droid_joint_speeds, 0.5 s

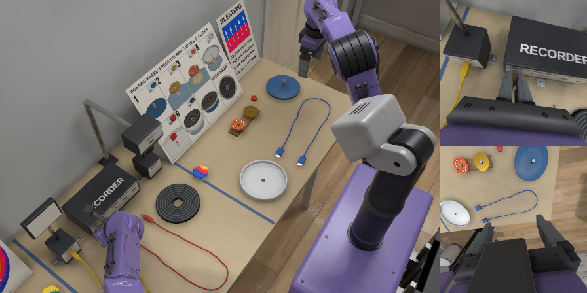R joints 148 6 -52 88 46 -82 -34, 419 -564 250, 0 0 -100, 0 -100 0, 94. L joints 103 32 52 84 48 44 63, 694 182 50, 66 -4 -75, -5 -100 0, 12. Torso joints 724. Base. Camera 61 468 1172, 36 -51 -78, -84 -55 -2

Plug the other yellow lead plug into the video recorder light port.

[-0.01, 0.00, 0.01, -0.01, 0.00, 0.00, 0.01, 0.00, -0.02, -0.10, -0.01, -0.19, 0.26, -0.03, -0.22, 1.00, 0.000, -0.001, 0.000, 0.001]
